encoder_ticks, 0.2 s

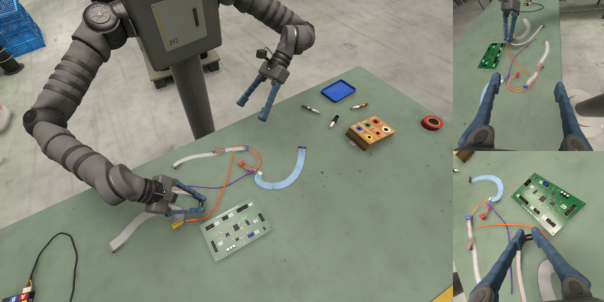R joints 61 55 -66 86 -98 68 -47, 626 -251 58, 27 58 -77, 77 -61 -19, 16. L joints 40 44 -38 125 -121 80 -62, 464 54 153, 19 -76 -63, -96 1 -29, 124. Camera 898 -252 692, -51 22 -83, 51 85 -9
2747,2674,1295,3028,938,2824,1512,16,2500,2554,1616,3465,667,2962,1341,124

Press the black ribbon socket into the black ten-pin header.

2820,2635,1240,3025,834,2901,1674,10,2499,2554,1617,3465,667,2961,1341,124
